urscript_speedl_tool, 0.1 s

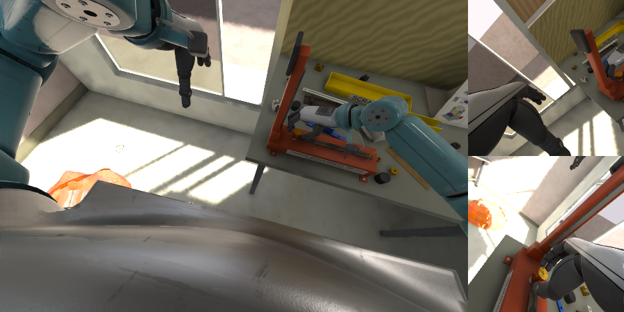R 208 478 315, -12 99 10, -79 -15 60, 33, tips 15 23 124, 24 70 126, 7 71 126. L -77 254 293, 0 100 0, -24 0 -97, 96, tips 15 12 123, 21 -106 124, 4 -106 125. Base. Camera 1360, 0 90 43, 100 0 0

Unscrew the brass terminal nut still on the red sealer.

speedl(in_tool([0.000, 0.000, 0.000, 0.14, -0.24, 1.68]), a=5) # right
rq_move(170) # right
set_thumb([0.000, 0.000, 0.000]) # right
set_index([0.000, 0.000, 0.000]) # right
set_middle([0.000, 0.000, 0.000]) # right
speedl(in_tool([0.000, 0.000, 0.000, 0.00, 0.00, 0.00]), a=5) # left
rq_move(0) # left
set_thumb([0.000, 0.000, 0.000]) # left
set_index([0.000, 0.000, 0.000]) # left
set_middle([0.000, 0.000, 0.000]) # left
set_base([0.000, 0.000, 0.00])
